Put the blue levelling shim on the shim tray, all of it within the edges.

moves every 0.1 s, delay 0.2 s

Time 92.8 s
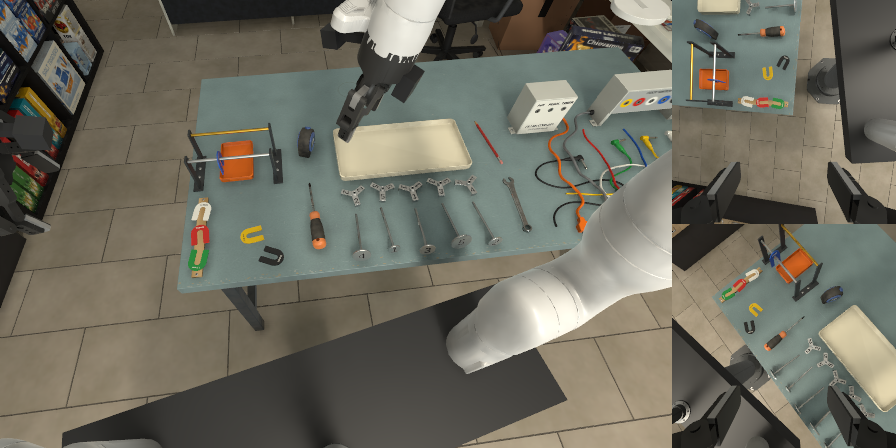C560 R508601359476597508551506586085e570511288 L404594316509599513520511403085e409512228

hold
R493504504500499501500
R483510510501497502500
R473517517501496503500
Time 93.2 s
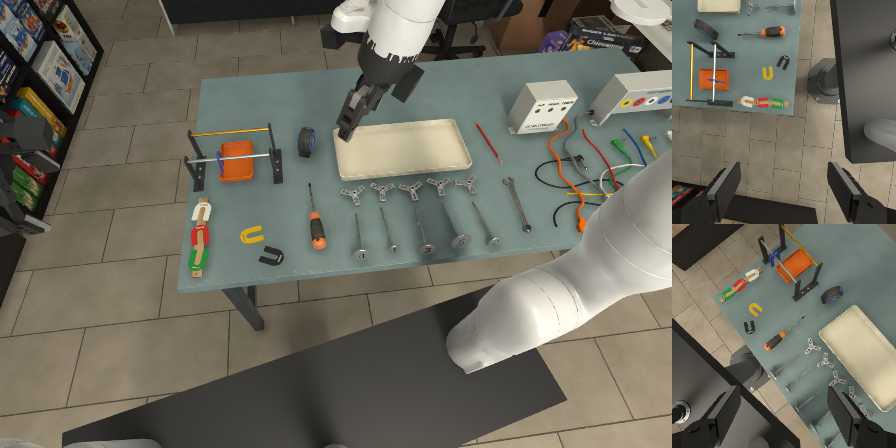C560 R508601359475597508551506586085e570511288 L404594316509599513520511403085e409512228

R465521522502495504500
R460524525502494505500
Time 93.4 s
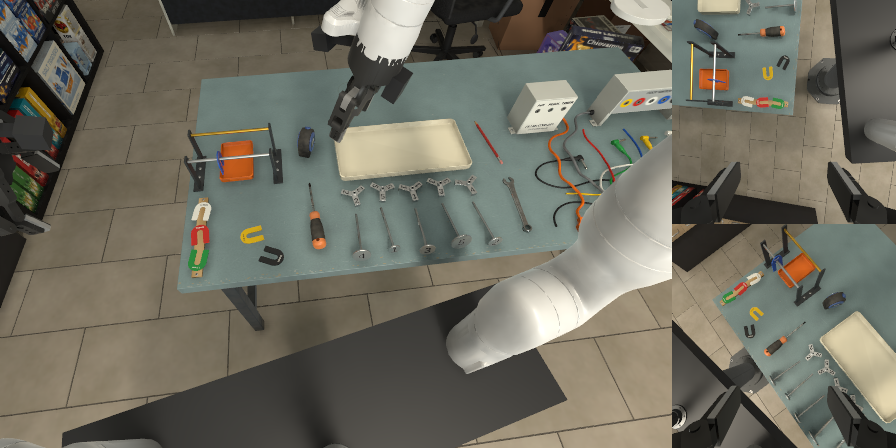C560 R504603361474596507549507587085e568511291 L404594316509599513520511403085e409512228

R459525524502493506500
R460525524502493506500
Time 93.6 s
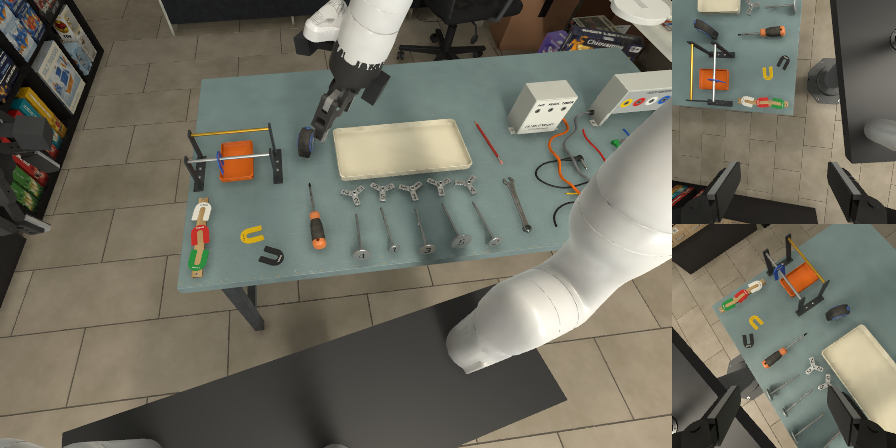C560 R495609367470595507544507589085e565512298 L404594316509599513520511403085e409512228

R460525524503493506500
R460525523503493507500
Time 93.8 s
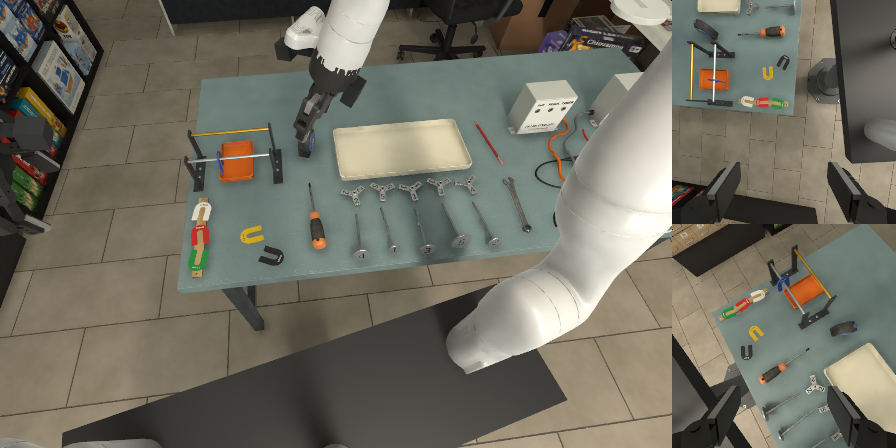C560 R486615373466594506539508592085e561514308 L404594316509599513520511403085e409512228

R459526523503492507500
R460527523503491508500
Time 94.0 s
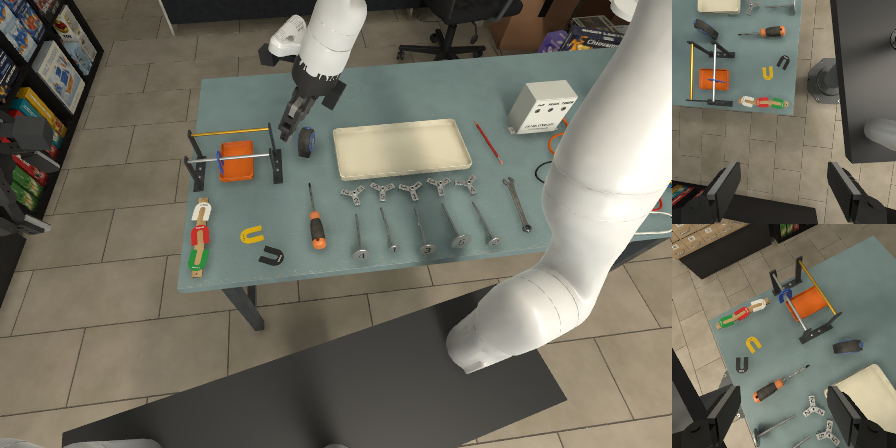C560 R477621378462592506533508594085e556516316 L404594316509599513520511403085e409512228

R460528522503490509500
R462529522504490509500
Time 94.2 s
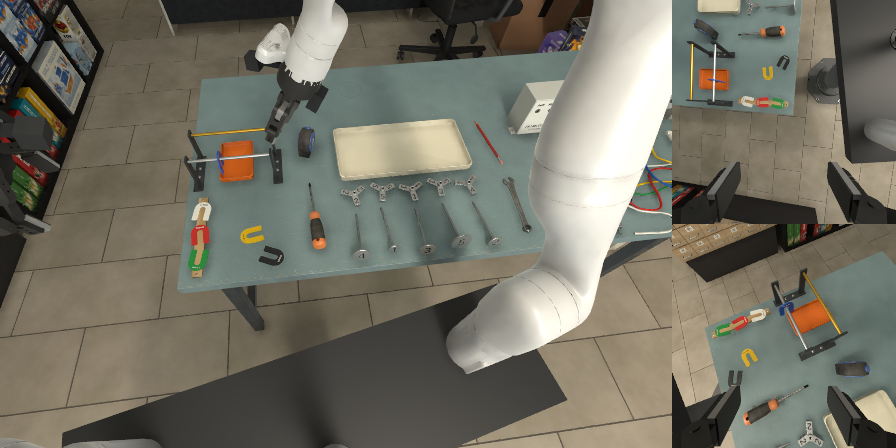C560 R467627383457590505527508596085e552520325 L404594316509599513520511403085e409512228

R462530520504489510500
R464530517504487511500
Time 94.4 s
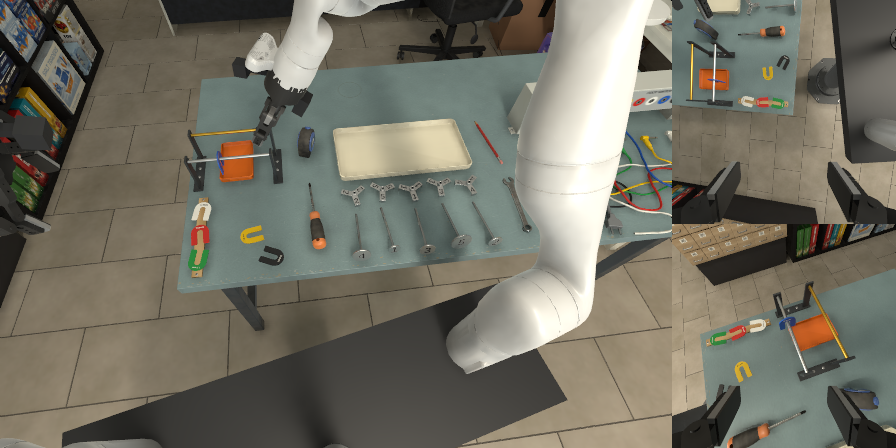C560 R461631387452588504520507598085e549525335 L404594316509599513520511403085e409512228

R469530515504486512500
R478524509503488511500
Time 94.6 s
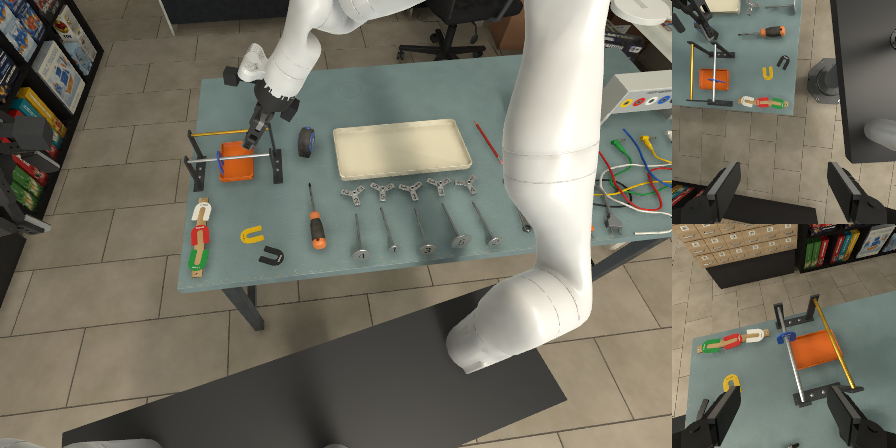C560 R450640392445583501508505600085e547531345 L404594316509599513520511403085e409512228

R487516505503491509500
R494507502502495506500
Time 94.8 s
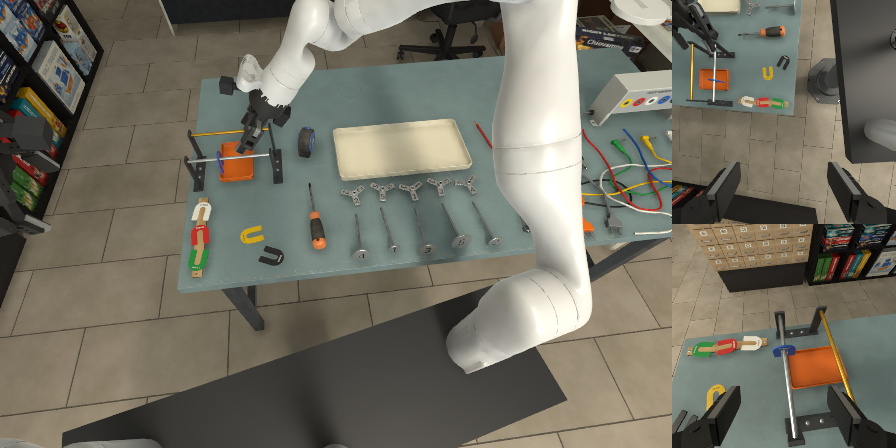C560 R444647394438579496497503600085e547540356 L404594316509599513520511403085e409512228

R498503500
hold
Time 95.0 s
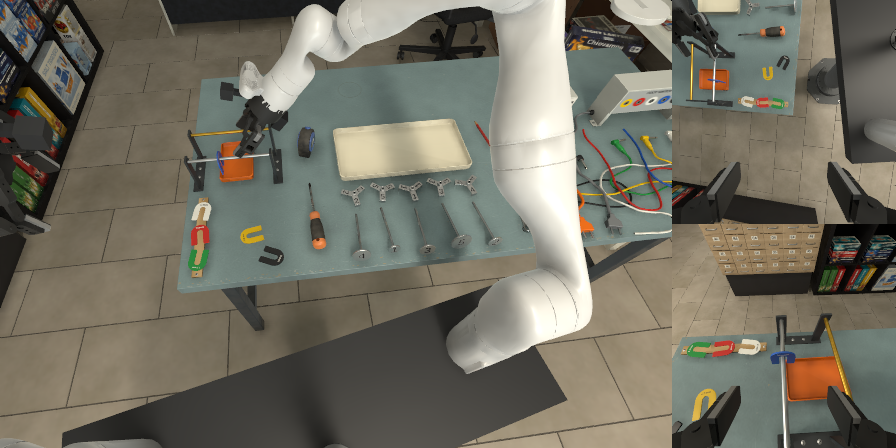C560 R441649395434575494491500600085e549546363 L404594316509599513520511403085e409512228

hold
R499502500500500500475
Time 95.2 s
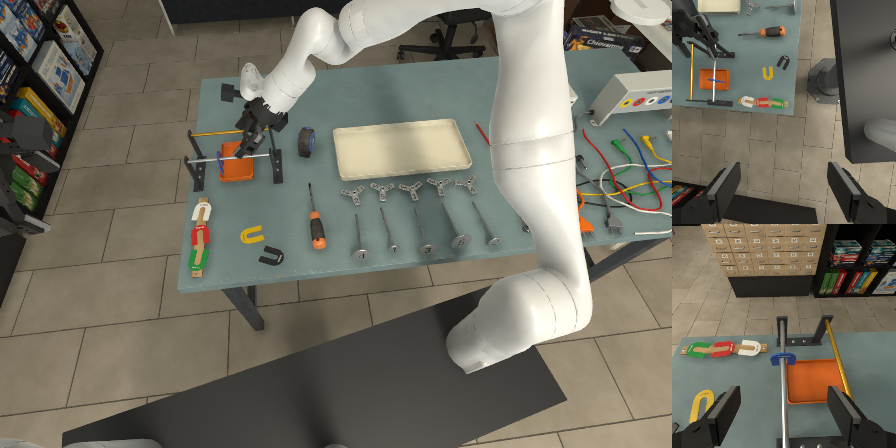C560 R441649395434575494491500600085e550548364 L404594316509599513520511403085e409512228

R494507499
R488514498500499500500
R483520497
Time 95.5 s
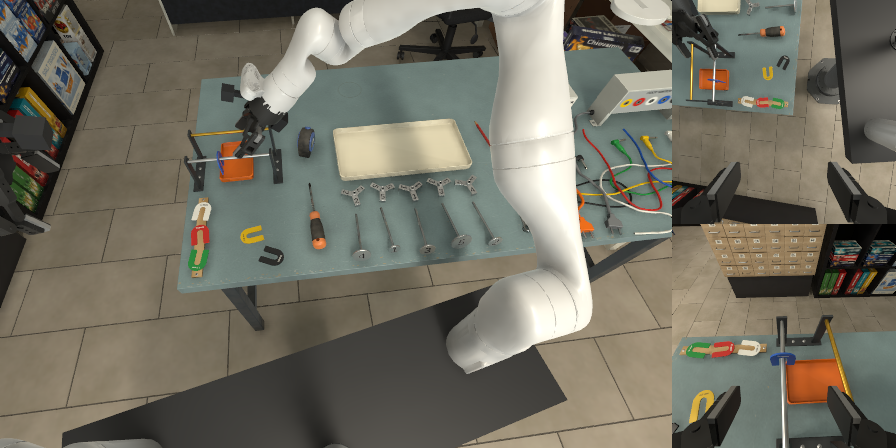C560 R441649395433574494491500600085e550548364 L404594316509599513520511403085e409512228

R481522498500499500500
R483520497500498500500
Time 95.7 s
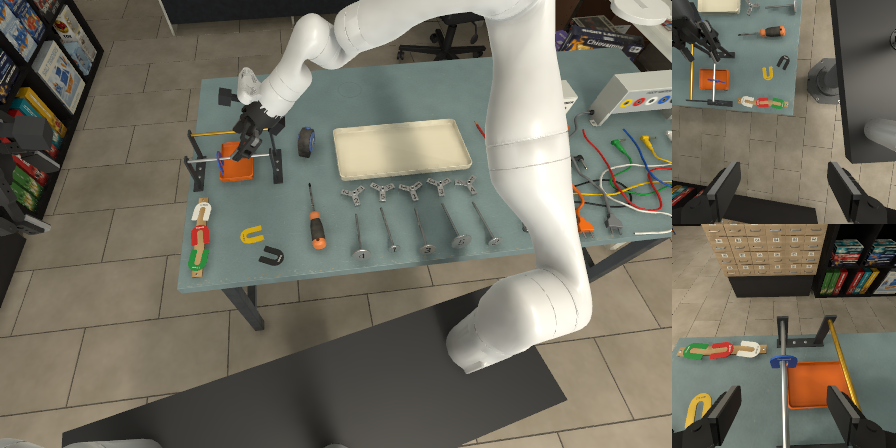C560 R439652395434574493491500600084e548550366 L404594316509599513520511403085e409512228

R487517499
R491512499
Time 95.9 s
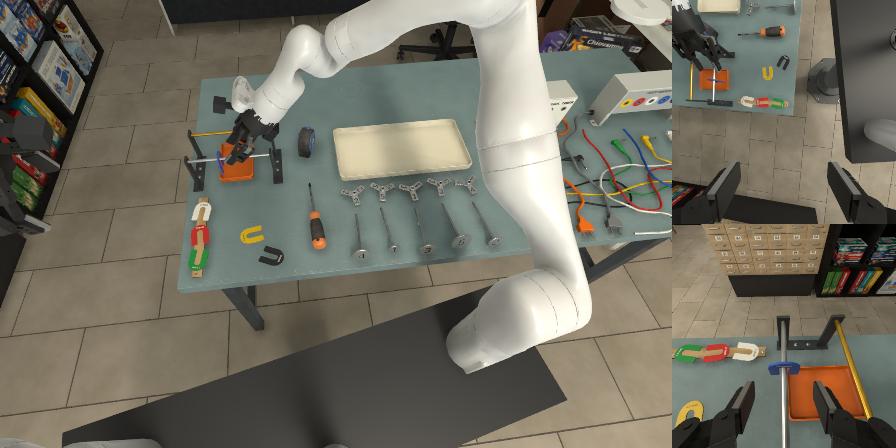C560 R434658394434574492489501599060e544554368 L404594316509599513520511403085e409512228

R494509499
R497503500
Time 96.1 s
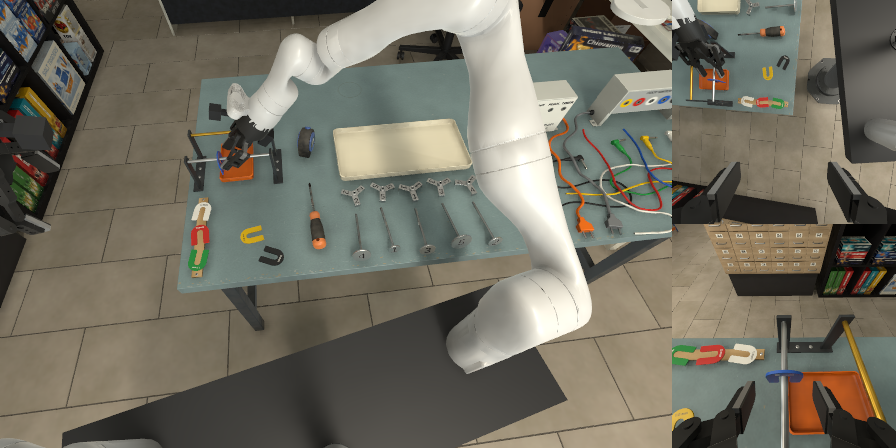C560 R431662394434575492488500599060e541557370 L404594316509599513520511403085e409512228

hold
hold
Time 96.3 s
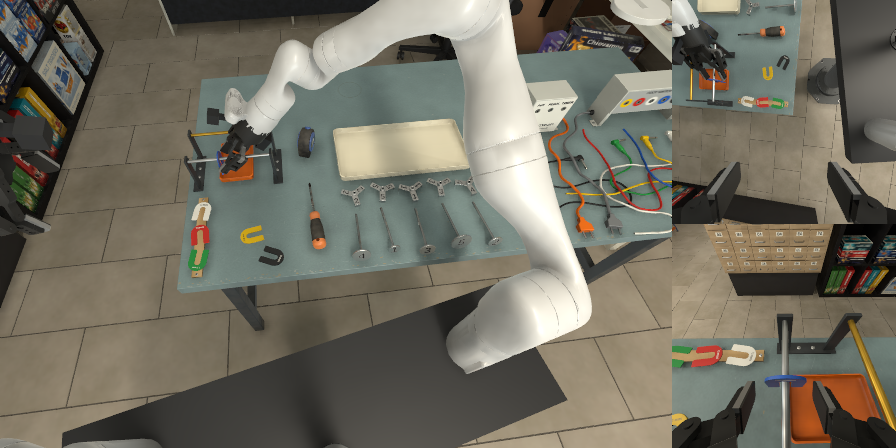C560 R430663393434575492488501599060e540559370 L404594316509599513520511403085e409512228

R500500500500500500460
R500500501500500500460
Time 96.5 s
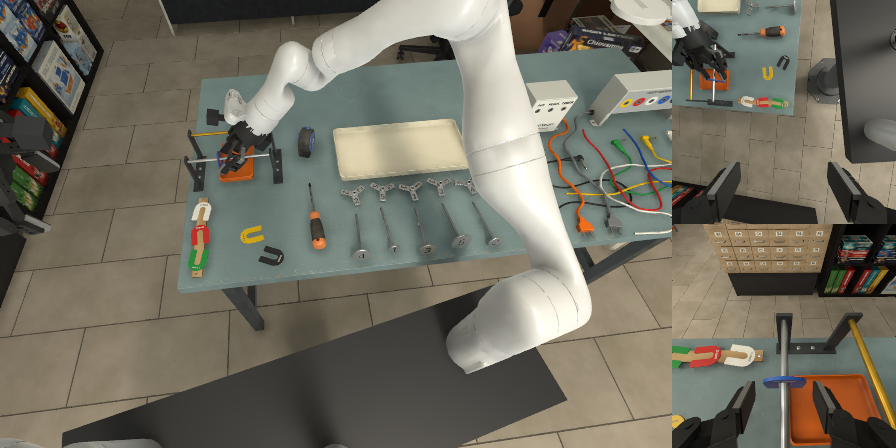C560 R429664394434574492488500599060e540559370 L404594316509599513520511403085e409512228

R500500501500500500460
hold
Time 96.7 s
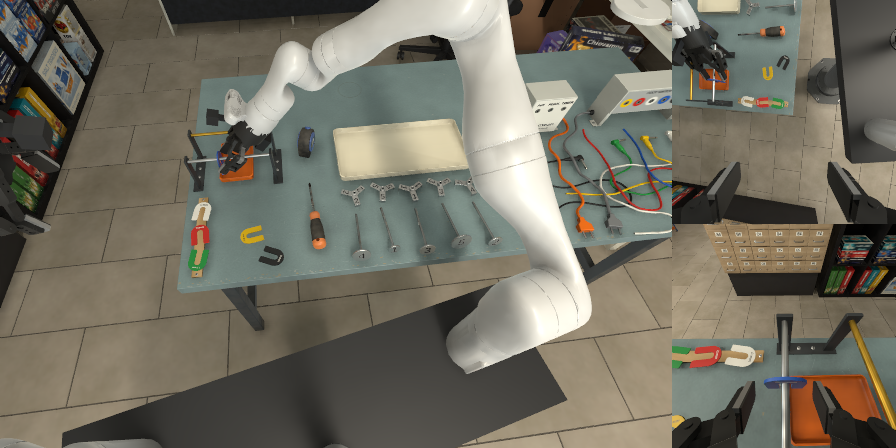C560 R429664394434574492488500599060e540559370 L404594316509599513520511403085e409512228

hold
R500500500500500500460
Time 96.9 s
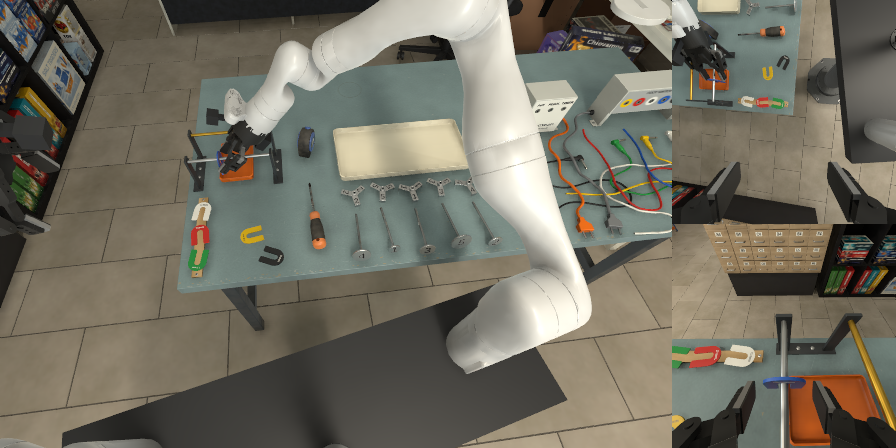C560 R429664394434574492488500599060e540559370 L404594316509599513520511403085e409512228

R500500500500500500490
R500500500500500500490
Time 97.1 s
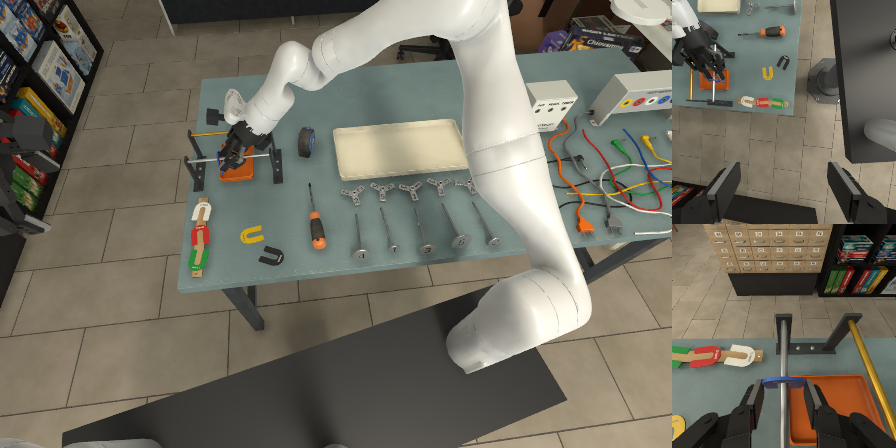C560 R429664394434574492488500599042e540559370 L404594316509599513520511403085e409512228

R500500500500500500490
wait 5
R500491500
R500480500
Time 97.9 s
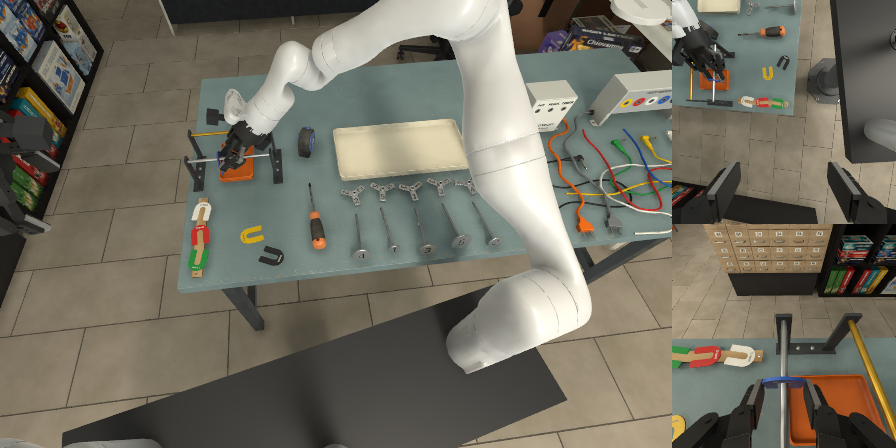C560 R429664394434574492488500599042e540559370 L404594316509599513520511403085e409512228

R500469500502499501500
R501468497504498501500
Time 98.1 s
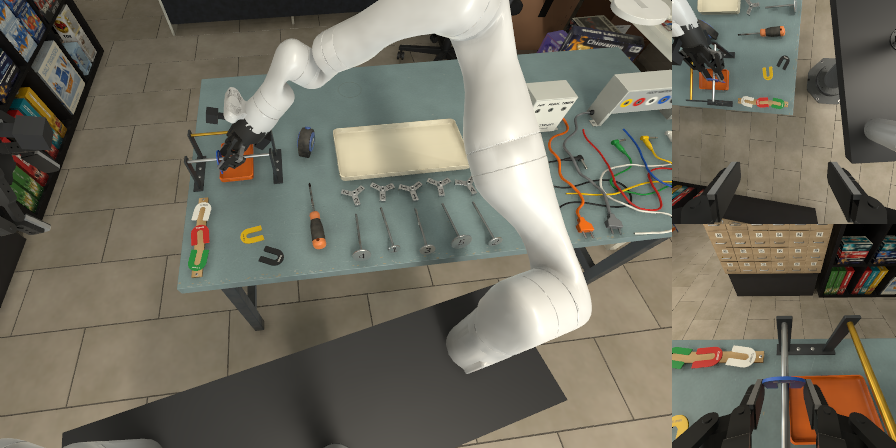C560 R429661394434574492488500599042e540558370 L404594316509599513520511403085e409512228

R501474495509497501500
R500483494514495501500
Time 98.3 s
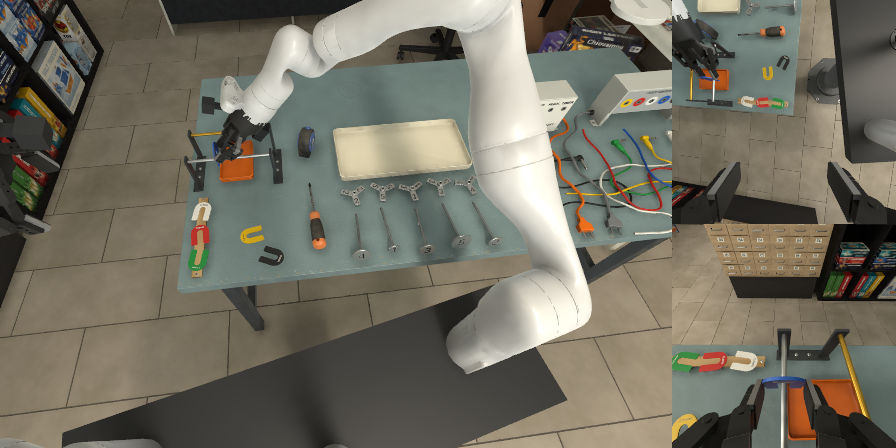C560 R429656394433574492488499599042e541554367 L404594316509599513520511403085e409512228

R501491490516494501500
R502493490517494501500
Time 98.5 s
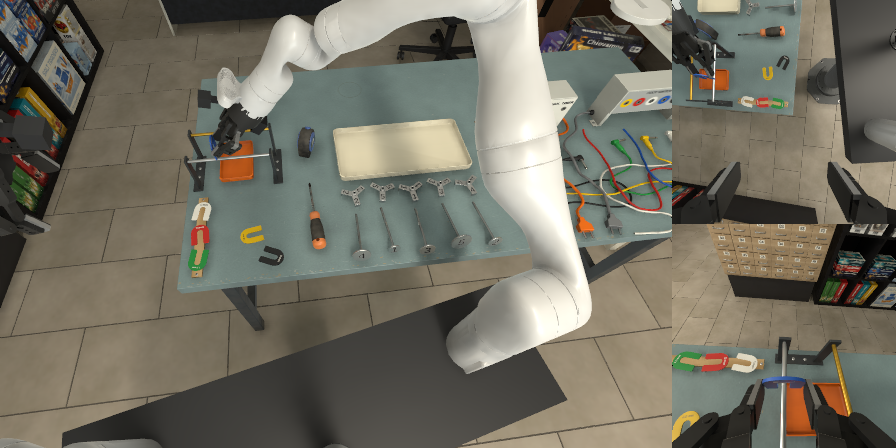C560 R430649392433574497484490598042e542549364 L404594316509599513520511403085e409512228

R502495490518494500500
R502498489518495499500
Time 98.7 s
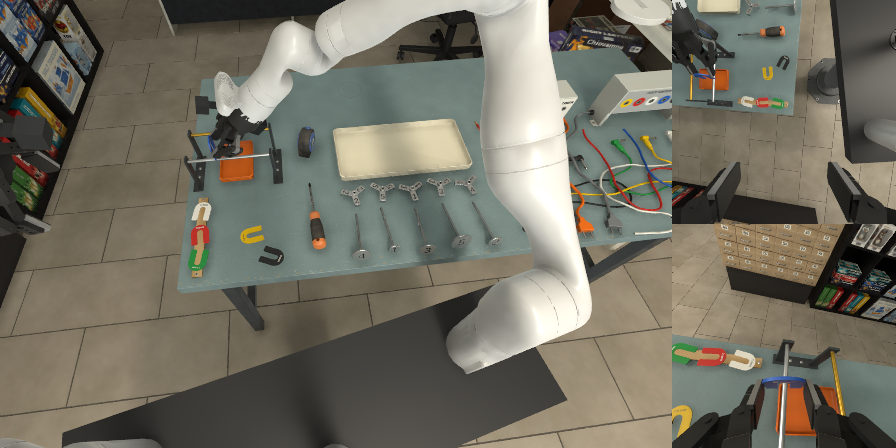C560 R430647390432573503480477595042e544546361 L404594316509599513520511403085e409512228

R502499488517495499500
R502500489517495498500
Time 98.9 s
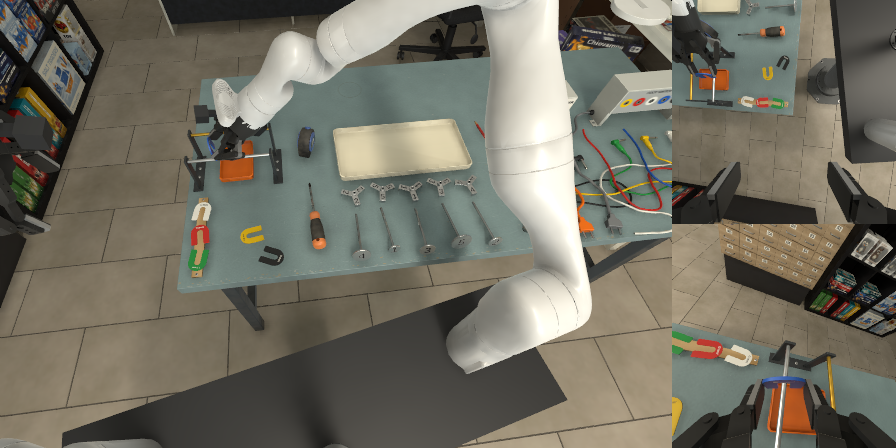C560 R430646389432573508476467592042e544542358 L404594316509599513520511403085e409512228

R502502489517495496500
R502503487517495495500
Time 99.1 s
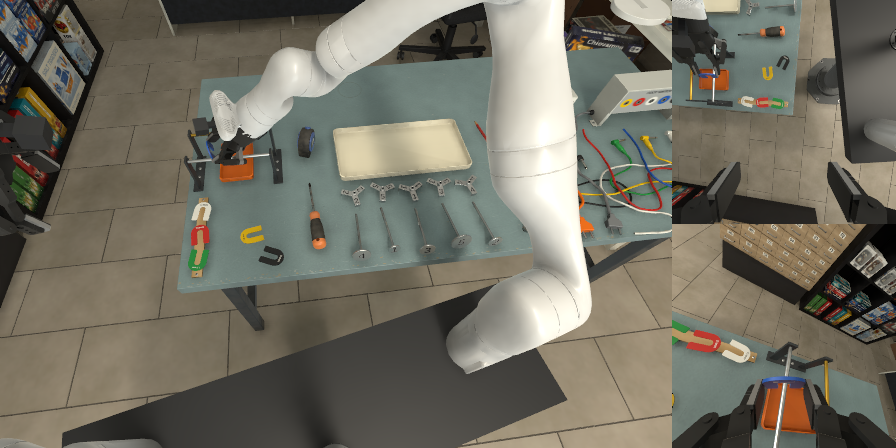C560 R431646386432571515473455585042e543539354 L404594316509599513520511403085e409512228

R502503489517496495500
R502505490517496494500
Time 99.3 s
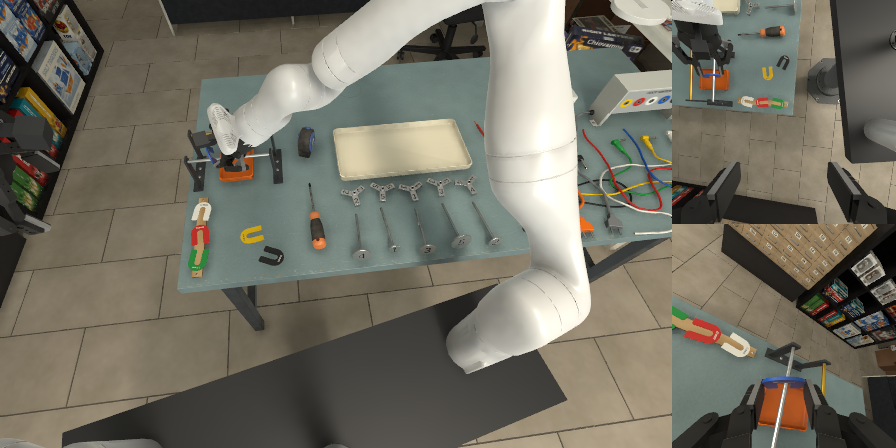C560 R431647383433571523466443575042e540536349 L404594316509599513520511403085e409512228

R502506490517496493500
R502506491517496492500
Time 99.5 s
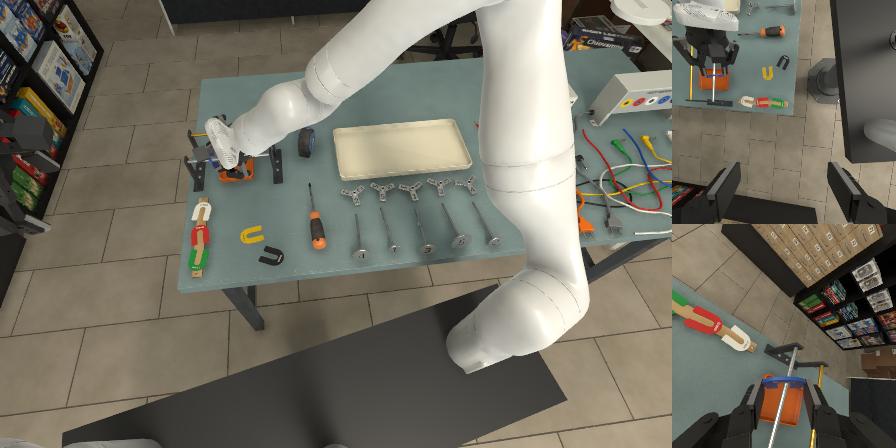C560 R432647381434570528463437569042e535533341 L404594316509599513520511403085e409512228

R502508493516496491500e466498458
R502509495515497491500
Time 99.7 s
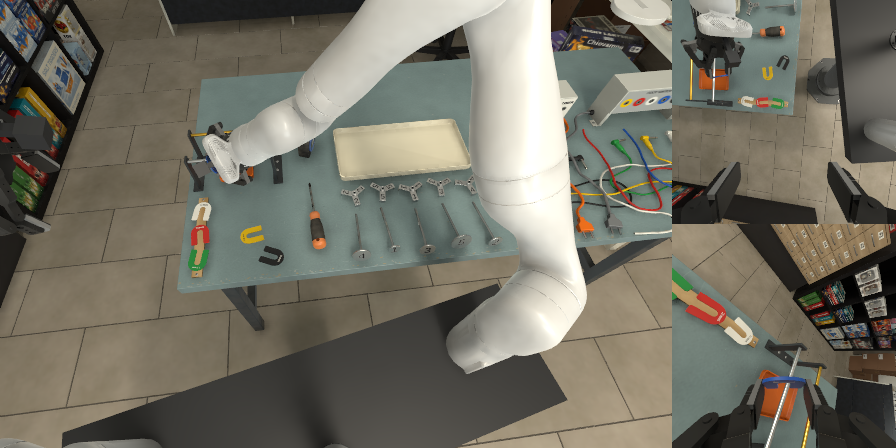C560 R432649378437569536456430556042e528531333 L404594316509599513520511403085e409512228

R502511497515497490500
R501511498515496489500
